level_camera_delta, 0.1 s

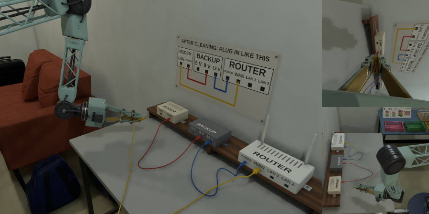R -118 569 1044, 94 25 22, 27 -96 -5, 11. Base. Camera 672, 0 44 90, 100 -1 0

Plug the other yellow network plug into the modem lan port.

R510505517496509485489 B500500500
